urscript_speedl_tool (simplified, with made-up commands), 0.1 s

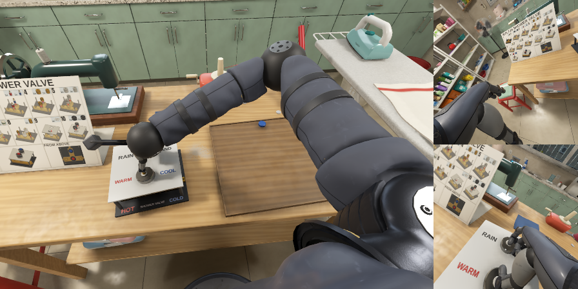R -225 488 353, -23 97 -5, -23 0 97, 29, tips 16 17 107, 16 77 108, 6 44 74, -10 40 66, -22 39 59. L -524 282 -102, 0 100 0, 65 0 -76, 96, tips 15 12 123, 21 -106 124, 4 -106 125, -13 -107 122, -28 -104 102. Base. Head -30 50. Camera 596, 0 77 64, 100 0 0

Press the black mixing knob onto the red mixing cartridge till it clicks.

right: speedl(in_tool([0.031, 0.000, -0.126, 0.00, 0.00, 0.00]), a=5)
right: rq_move(178)
right: set_thumb([0.000, 0.000, 0.000])
right: set_index([0.000, 0.000, 0.000])
right: set_middle([0.000, 0.000, 0.000])
right: set_ring([0.000, 0.000, 0.000])
right: set_little([0.000, 0.000, 0.000])
left: speedl(in_tool([0.000, 0.000, 0.000, 0.00, 0.00, 0.00]), a=5)
left: rq_move(0)
left: set_thumb([0.000, 0.000, 0.000])
left: set_index([0.000, 0.000, 0.000])
left: set_middle([0.000, 0.000, 0.000])
left: set_ring([0.000, 0.000, 0.000])
left: set_little([0.000, 0.000, 0.000])
set_base([0.000, 0.000, 0.00])
set_head([0.00, 0.00])
